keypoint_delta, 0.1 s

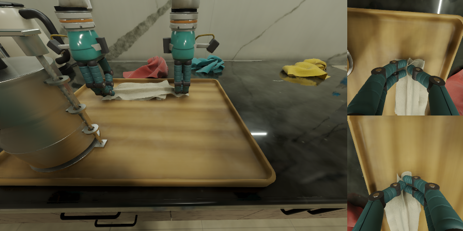R 23 177 317, 1 100 -1, 0 -1 -100, 0, tips 0 -7 145, 12 4 146, -12 4 146. L -196 176 304, 1 100 -1, 0 1 100, 0, tips 0 13 146, 12 -4 147, -12 -3 146. Base. Head 0 42. Camera 1051, 0 67 74, 100 0 0

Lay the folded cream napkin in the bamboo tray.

R500494499500500502500500493t500523488i500484492m500484492 L499494499500500500500500500t500475487i500518491m500515492
